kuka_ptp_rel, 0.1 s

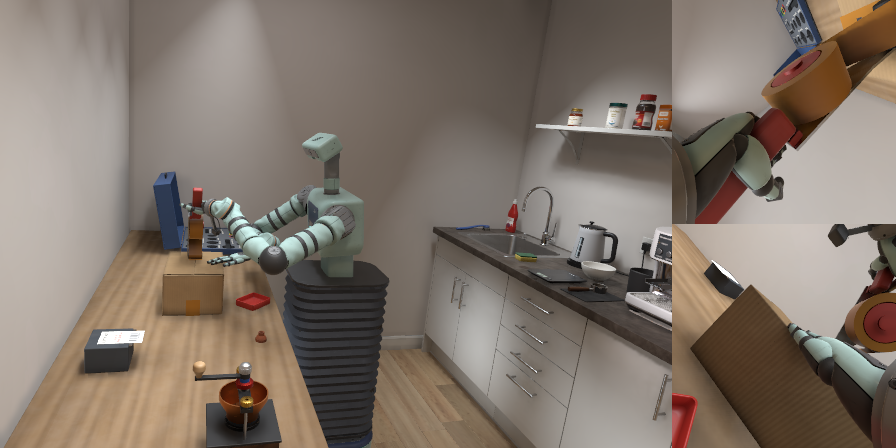R joints 55 25 -74 121 27 -111 115, 420 37 104, 42 11 -90, 87 22 43, 27, tips 47 87 62, 23 122 79, 4 131 83. L joints 61 45 -38 109 51 -37 -37, 592 33 355, 97 -19 -17, 16 98 -13, 0, tips -12 -20 96, 16 -28 69, 5 -27 66. Torso joints 268. Base. Camera 530 1842 733, -27 -94 -21, -96 26 9

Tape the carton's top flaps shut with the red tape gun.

R: GRIP(24.6)
